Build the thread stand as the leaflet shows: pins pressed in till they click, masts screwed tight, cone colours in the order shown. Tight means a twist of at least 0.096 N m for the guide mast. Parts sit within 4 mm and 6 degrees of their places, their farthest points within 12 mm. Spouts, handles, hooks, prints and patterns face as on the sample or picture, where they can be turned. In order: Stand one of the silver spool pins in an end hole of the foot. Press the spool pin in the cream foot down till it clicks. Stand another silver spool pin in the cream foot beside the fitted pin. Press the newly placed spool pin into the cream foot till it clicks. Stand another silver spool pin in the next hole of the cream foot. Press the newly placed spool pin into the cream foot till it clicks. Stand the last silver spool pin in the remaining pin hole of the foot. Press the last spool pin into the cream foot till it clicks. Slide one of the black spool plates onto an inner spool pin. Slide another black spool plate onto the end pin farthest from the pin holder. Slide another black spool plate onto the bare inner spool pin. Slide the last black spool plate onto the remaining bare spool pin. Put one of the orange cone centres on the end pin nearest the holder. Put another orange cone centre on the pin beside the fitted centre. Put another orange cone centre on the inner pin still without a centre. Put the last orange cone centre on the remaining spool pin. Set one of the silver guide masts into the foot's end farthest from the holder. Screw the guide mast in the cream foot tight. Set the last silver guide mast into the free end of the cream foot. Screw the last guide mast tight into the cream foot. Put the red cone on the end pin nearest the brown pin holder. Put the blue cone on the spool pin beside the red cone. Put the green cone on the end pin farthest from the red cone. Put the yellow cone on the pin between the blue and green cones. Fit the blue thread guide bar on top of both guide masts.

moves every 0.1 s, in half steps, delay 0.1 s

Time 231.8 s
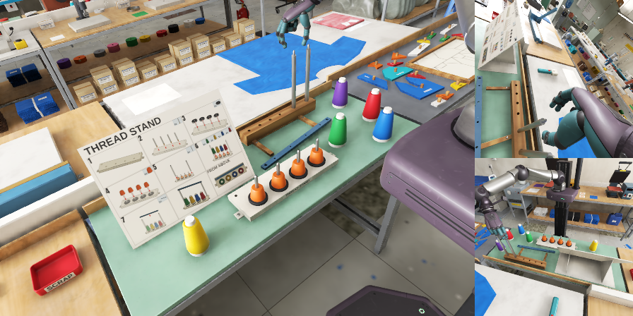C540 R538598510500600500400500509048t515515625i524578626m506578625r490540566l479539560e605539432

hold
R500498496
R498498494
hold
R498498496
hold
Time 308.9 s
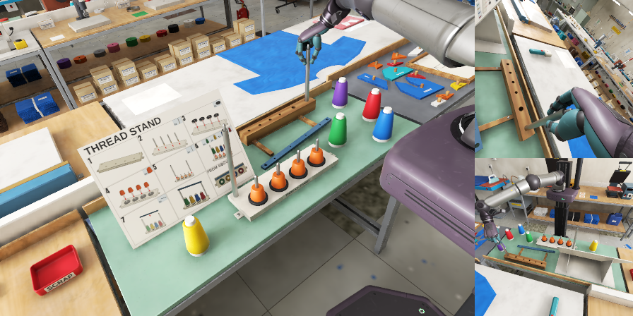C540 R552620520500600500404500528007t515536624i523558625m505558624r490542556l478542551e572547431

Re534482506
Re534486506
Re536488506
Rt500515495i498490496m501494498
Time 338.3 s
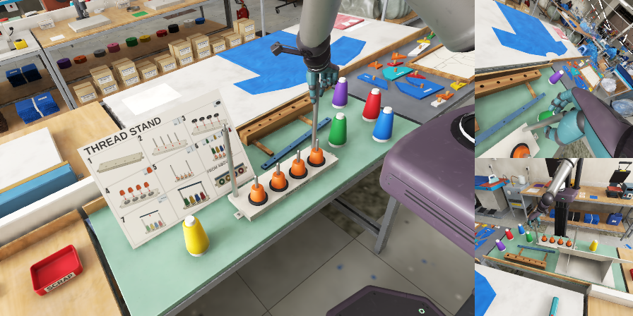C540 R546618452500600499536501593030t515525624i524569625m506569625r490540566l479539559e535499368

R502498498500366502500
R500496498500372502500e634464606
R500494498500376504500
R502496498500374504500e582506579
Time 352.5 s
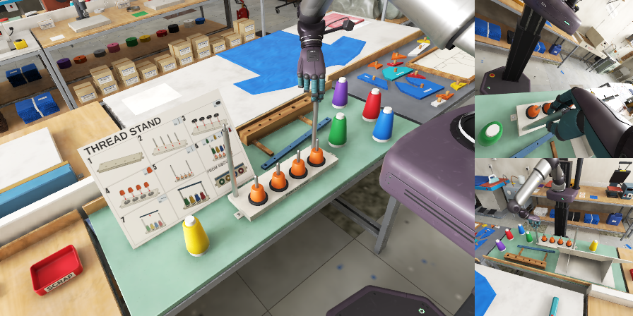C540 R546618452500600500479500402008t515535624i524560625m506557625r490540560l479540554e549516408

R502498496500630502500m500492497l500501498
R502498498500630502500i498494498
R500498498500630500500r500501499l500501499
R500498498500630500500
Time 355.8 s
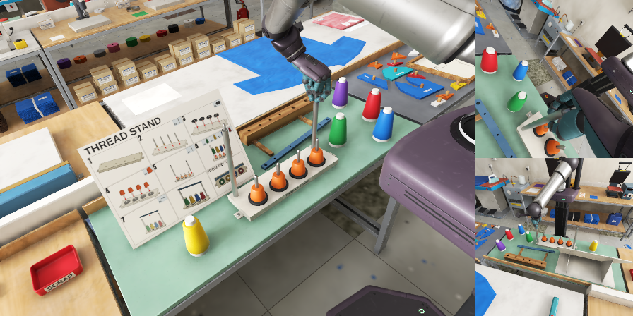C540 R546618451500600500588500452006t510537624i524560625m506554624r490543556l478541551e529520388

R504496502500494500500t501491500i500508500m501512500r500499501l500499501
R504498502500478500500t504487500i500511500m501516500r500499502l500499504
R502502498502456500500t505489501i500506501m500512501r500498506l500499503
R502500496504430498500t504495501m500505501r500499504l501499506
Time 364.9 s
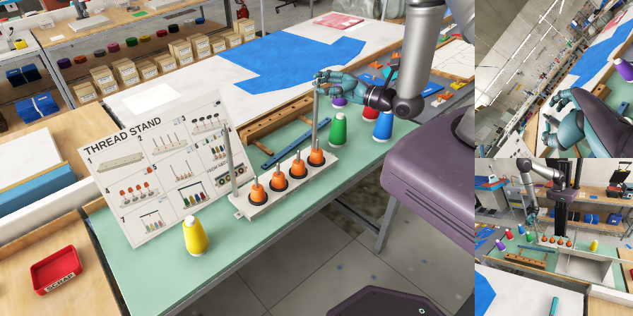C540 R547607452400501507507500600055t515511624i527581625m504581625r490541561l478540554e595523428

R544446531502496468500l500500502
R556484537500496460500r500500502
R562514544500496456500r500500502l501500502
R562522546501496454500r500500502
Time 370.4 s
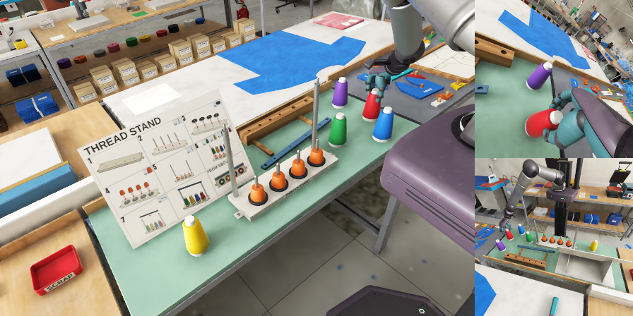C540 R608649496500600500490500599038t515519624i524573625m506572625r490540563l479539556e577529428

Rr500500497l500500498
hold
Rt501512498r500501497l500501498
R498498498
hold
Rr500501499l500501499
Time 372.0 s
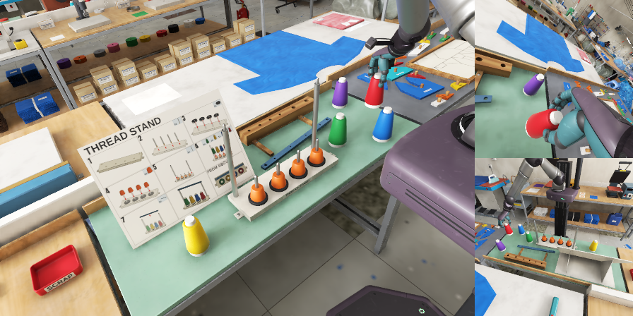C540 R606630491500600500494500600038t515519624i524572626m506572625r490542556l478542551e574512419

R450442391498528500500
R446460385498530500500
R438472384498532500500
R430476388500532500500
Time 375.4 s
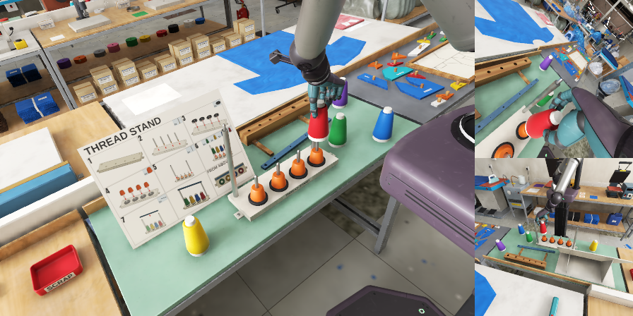C540 R545619436500600499563501578038t515519624i524572626m506572625r490542556l478542551e534498358

R504540498
R502548498
R502562498
R502572500
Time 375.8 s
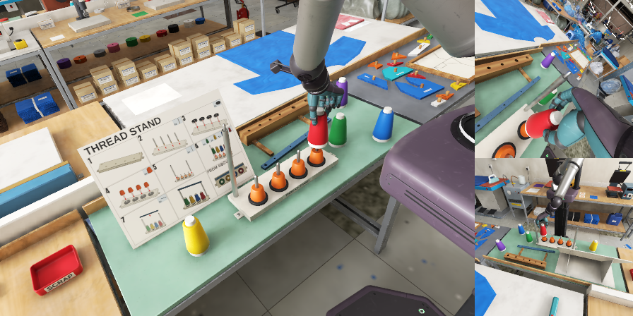C540 R545626436500600499563501578038t515519624i524572626m506572625r490542556l478542551e530503360

R504568500
R504552498
R504536498
R502526498
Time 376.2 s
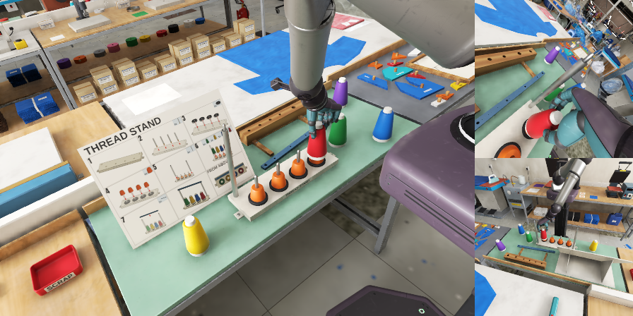C540 R545638436500600499563500578038t515519624i524572626m506572625r490542556l478542551e523514363

R502516500
hold
Rt502512498m499494499r500501499
hold
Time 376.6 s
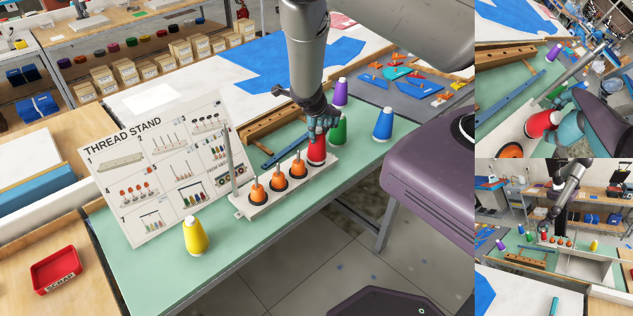C540 R545642436500600499563500578038t515519624i524572626m506572625r490542556l478542551e521517364

hold
hold
hold
Rt500506499i500497499m500498499
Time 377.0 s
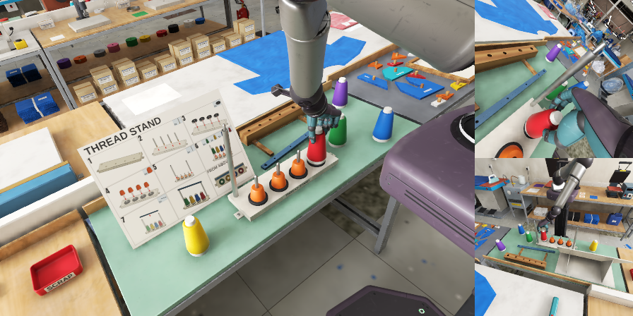C540 R545642436500600499563500578038t516519624i523572626m505571626r490543556l478542551e521517364

R502498498t499500500i500499500m501500500
R502496498t500498500i500502500m500502500
R502492498t500496500i500504500m500504500
R502480498t500491500i500511500m499512500r500499502l500499501
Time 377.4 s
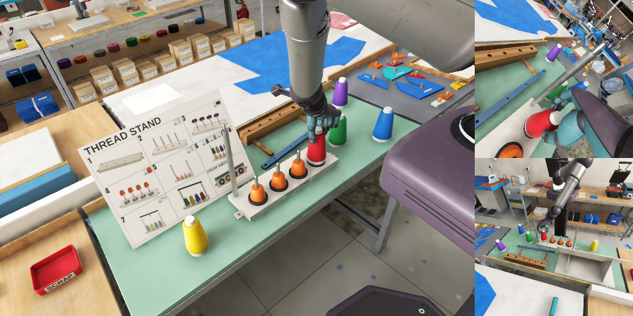C540 R545642436500600499563501578042t516517624i524574626m506573626r490543556l478542551e521517363

R508462498t500493500m500510500r500498506l501497503
R526440499502496500500t500496500i500506500r500499504l500499504
R554428499502488500500m501501500r500497504l500499503
R590440499502480500500r500499505l500501504
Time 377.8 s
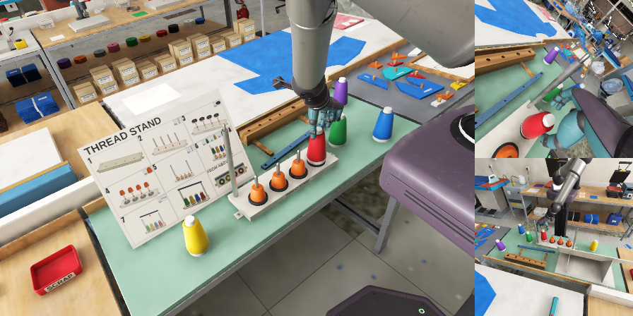C540 R547635436500600500562500579058t515510624i524583626m505583626r490541560l478540554e524512362

R618462501500474500500l501499504
R634482510500470500500l501499504
R635488522500470500500r500500502e502520562
R632488534500468500500r500500501e505532584
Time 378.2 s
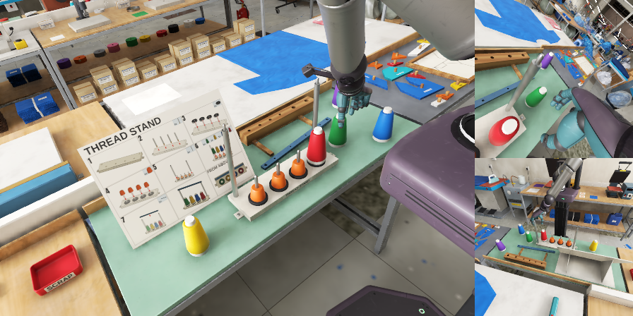C540 R567628437500600500549500587058t516510624i524583626m506583626r490540565l479539559e528506364

R628488545500468500500
R621488559500466500500
R616488573502466500500e551532631
R607488586502468500500e567528628
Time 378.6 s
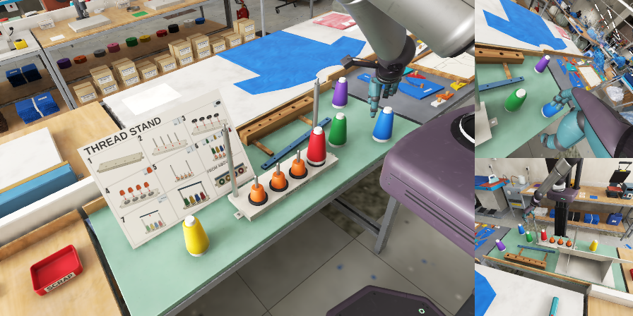C540 R588626445500600500530500595058t516510624i524583626m506583626r490540566l479539559e531511381

R597494592502470500500e573532620
R579518585502474500500e564548608
R560546568500480500500e549568593
R534558540e526572566
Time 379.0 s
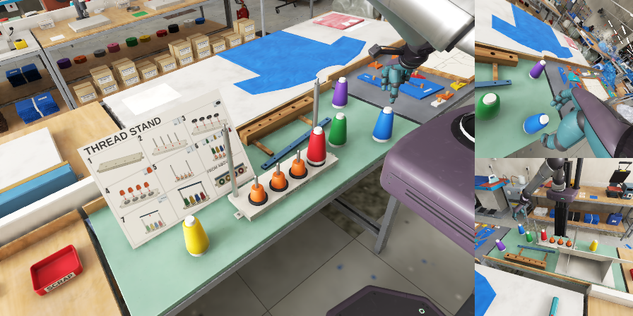C540 R604627461500600500513500599058t516510624i524583626m506583626r490540566l479539559e543517402

R515552519
R504530502
R502514498502500500500
hold
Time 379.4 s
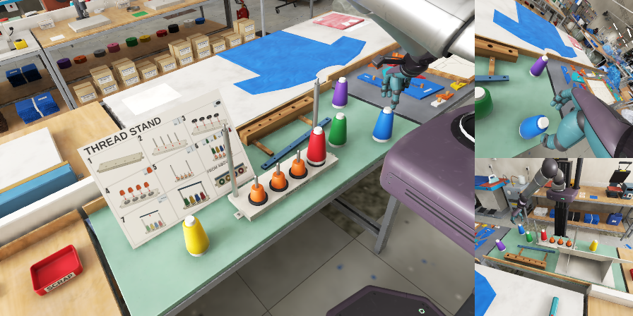C540 R607635464500600500510500600058t516510624i524583626m506583626r490540566l479539559e546527411

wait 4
R500498498
R498498498
hold
hold
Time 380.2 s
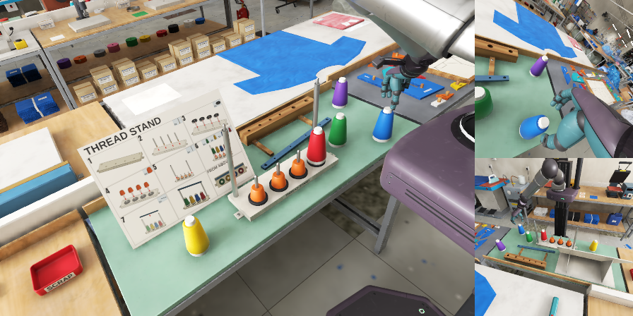C540 R607635464500600500510500600058t516510624i524583626m506583626r490540566l479539559e546527411

hold
R502516498
R502534498
R502556498500498502500
R502564498e499564522
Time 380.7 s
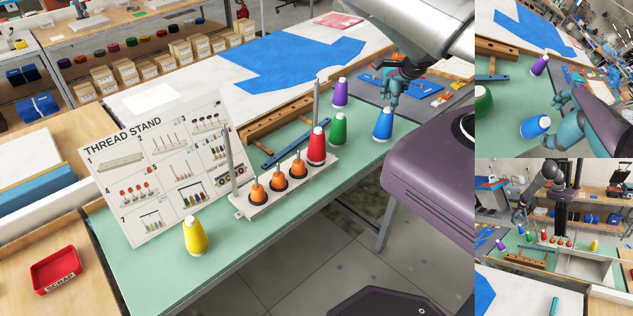C540 R607638464500600500510500600058t516510624i524583626m506583626r490540566l479539559e545529412

R502558498e499560518
R502544498500500500500e495548510
R502526498
hold
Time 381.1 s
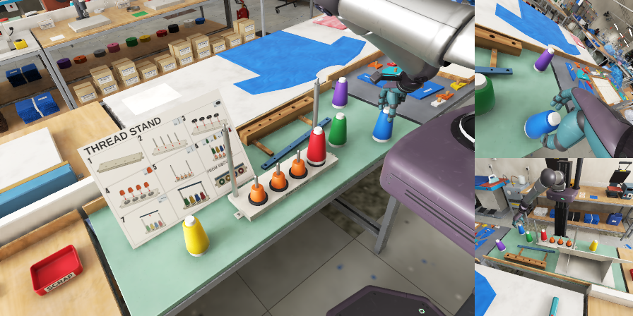C540 R607648464499600500509500600058t516510624i524583626m506583626r490540566l479539559e545539415

hold
hold
Rt499505500i500495500m500495500
hold
Rt500505500i500495500m500495500
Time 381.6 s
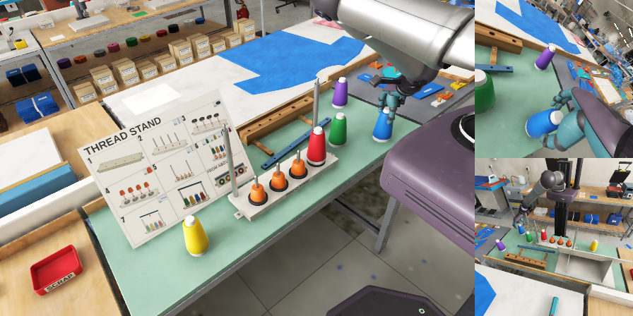C540 R607649464499600500509500600057t515511624i524582626m506582626r490540566l479539559e545541416

Rt500504500i500495500m500494500
Rt500504500i500495500m500494500
Rt500504500i500495500m500494500
Rt500504500i500494500m500494500
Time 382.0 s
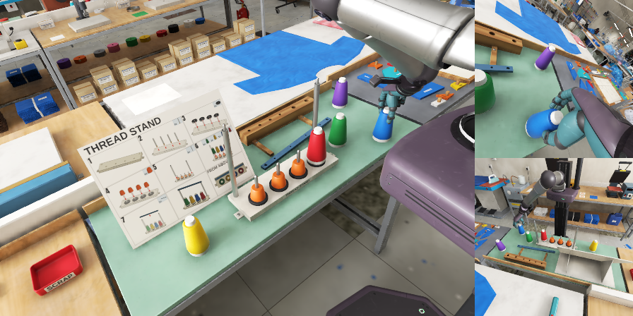C540 R607649464500600500509500600043t515517624i524575626m506574626r490540566l479539559e545541416

Rt500499500i500494500m500499500
Rt500501500i500499500m500498499
Rt500506499i500498499m500497498
Rt501512498i499497499m500495498r500500497l500501498
Rt501510499l501500497
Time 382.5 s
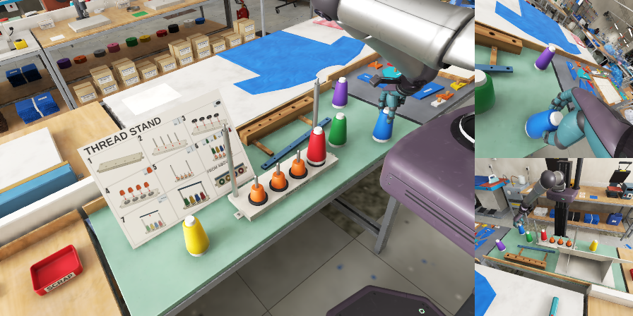C540 R607649464500600500509500600040t515517625i524571626m506572625r490540566l479539559e545541416

Rr500500497l501501497
Ri500496499m500495499r500500497l501501498
Rr500500497l500500498
Rt500509499r500500497l500500498
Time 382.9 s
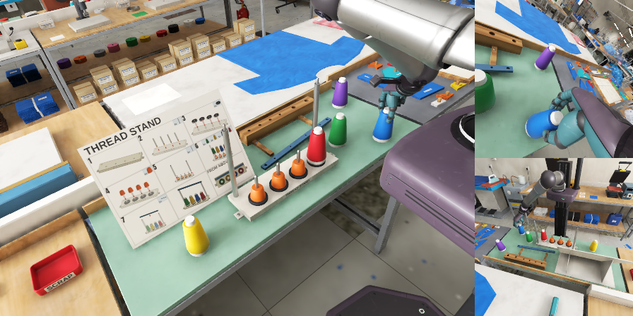C540 R607649464500600500509500600039t515518625i524571625m506572625r490540562l479540556e545541416

hold
Rr500501497l500501498
R500496498
R500484498
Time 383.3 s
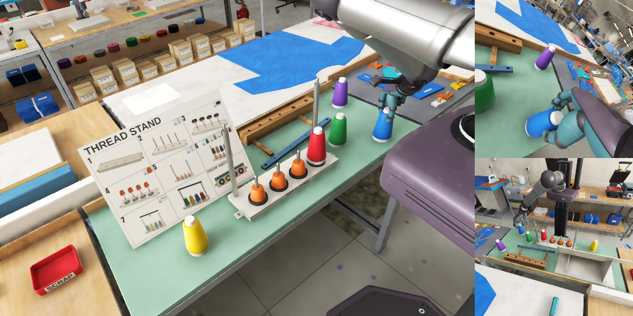C540 R607649464500600500509500600039t515518625i524571625m506572625r490540559l478540553e545541416

R502464498r500501499l500501498
R502434500
R500406498e506416472
R494386492t500510498r500501499e502396456
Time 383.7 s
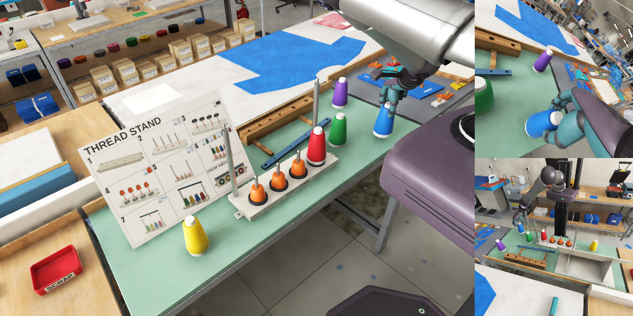C540 R607642464500600500509500600039t515518625i524571625m506572626r490541557l478541551e546536415

R487378481500498500500t500511498i499495499m500494498e501386440
R474384466500496500500t501512498m500493498r499501499e496384424
R459396450500492500500r499501499e491390407
R442418431500490500500e484406397
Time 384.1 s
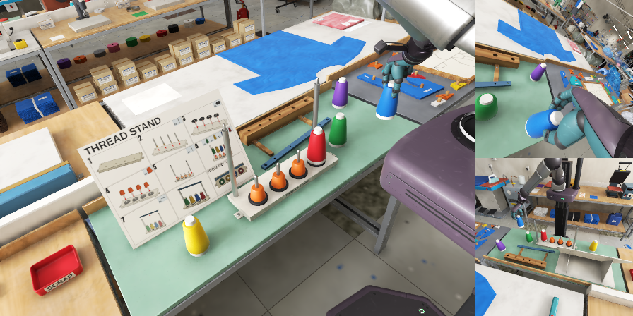C540 R604622461500600500508500600038t515518624i524571625m506572625r490542556l478542551e546517405

R429438416500486500500i499494499e478422389
R421462407498486500500e472440386
R415478407498484500500e472454386
R409486411498484500500e476462384
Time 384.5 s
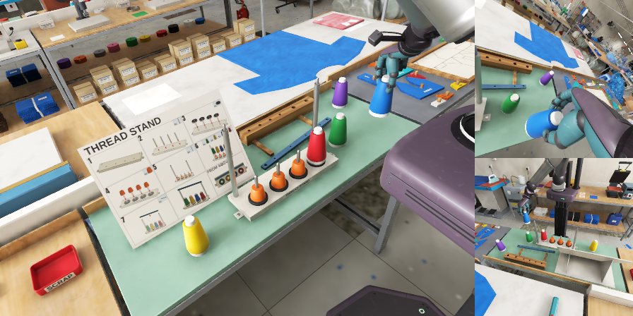C540 R592612447500600500500500600038t515518624i524571625m506572625r489543556l478542551e542502386

R402488418500484502500e483464379
R396490428500484502500e491466377
R389490438500484500500e505468378
R383490451500484500500e514468389
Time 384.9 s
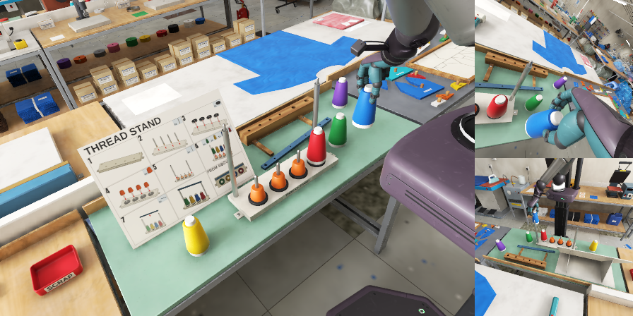C540 R574610433500600500490500600038t515518624i524571625m506572625r489543556l478542551e538496365

R380490461498484500500e523470405
R377488473498484502500e528472427
R375488481500484502500e531474450
R375490485500484502500e530478470
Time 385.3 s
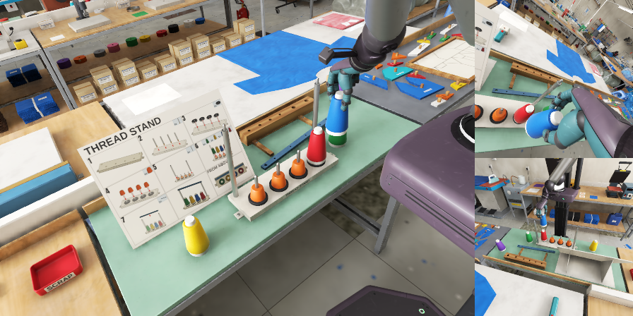C540 R553608426500600500481500598038t515518624i524571625m506572625r489543556l478542551e541491347

R379498487500484500500e517488483
R400524490500488500500e473524486
R426552492500492500500t500512498e431560486
R460562494500496502500e419576485
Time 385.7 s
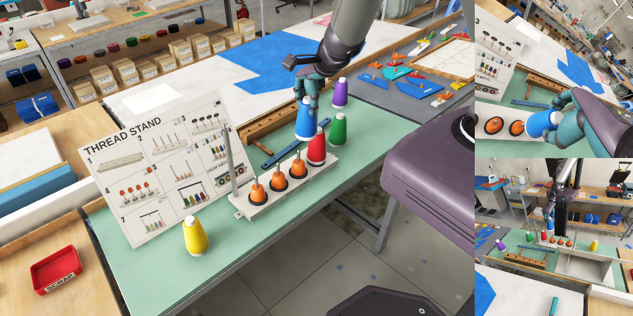C540 R532610424500600500472500596038t515518624i524571625m506572625r489543556l478542551e543489343

R484550497
R500528500
hold
hold
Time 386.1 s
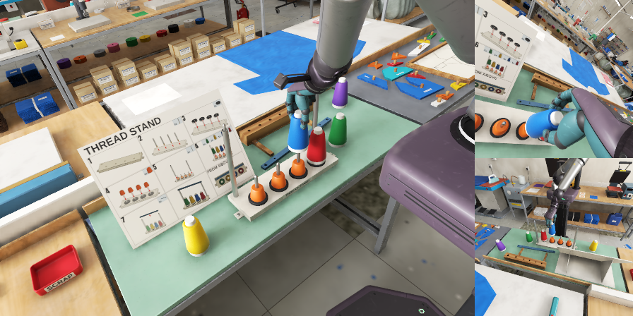C540 R529618424499600500471500596038t515518624i524571625m506572625r489543556l478542551e531500341

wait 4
R504498500
hold
hold
R506508498
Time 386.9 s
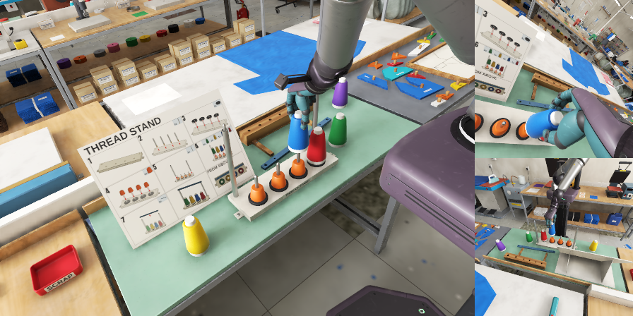C540 R529618424499600500471500596038t515518624i524571625m506572625r489543556l478542551e531501341

R506518498
R506528498
R502532498
R504540498
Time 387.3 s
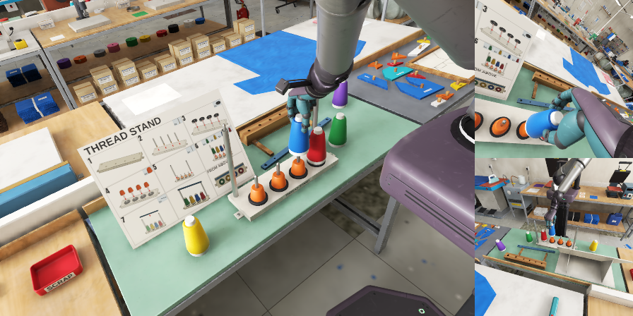C540 R529622424499600500471500596038t515518624i524571625m506572625r489543556l478542551e528504341

R502548498
R504562498e450586491
R502572500
R504566500
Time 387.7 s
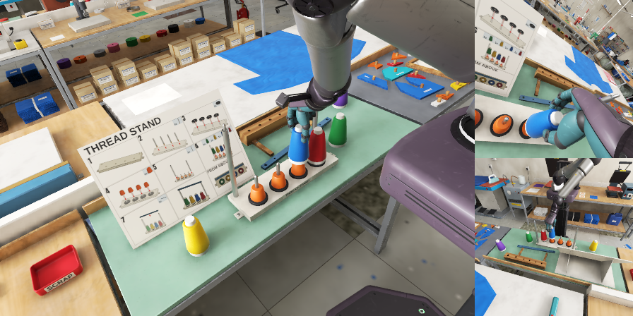C540 R529631424499600500471500596038t515518624i524571625m506572625r489543556l478542551e521515340

R502552500
R504536498
R502526498
R502516498
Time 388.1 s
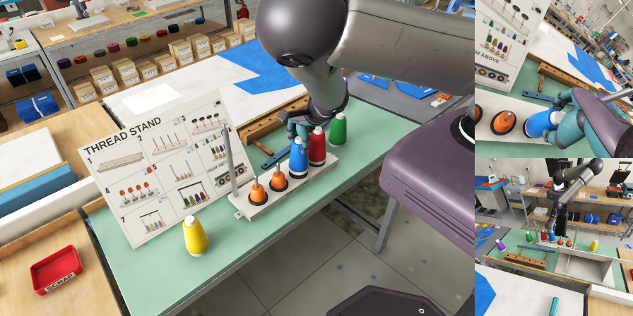C540 R529641424499600500471500596038t515518624i524571625m506572625r489543556l478542551e515528340

hold
hold
hold
Rt499506499i500497499m500497499
R504498500t500499500i500499500m500499500
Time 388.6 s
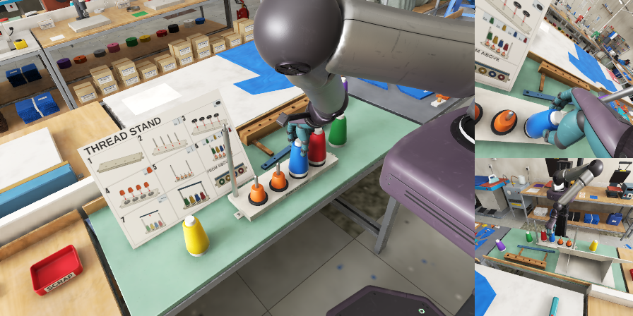C540 R529642424499600500471500596038t515518624i524571625m506572625r489543556l478542551e514531340

R504496500t500498500i500502500m500502500
R504494500t500496500i500505500m500504500
R502482498t500492500i500512500m500512500r500499502l500499501
R504464498t500493500m500510500r501497503l501497503
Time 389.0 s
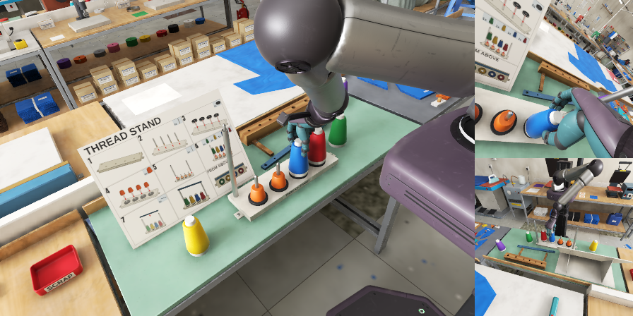C540 R529642424499600500471500596045t515515624i524575625m506575625r490543556l478542551e514530340

R512436501t500497500i500506500m500506500r500498506l501498505e528430498
R526414505500498500500r500499504e540408502
R555412511500496498500r500500503l500500502e543412516
R583424517r500500502l500500502e536432534
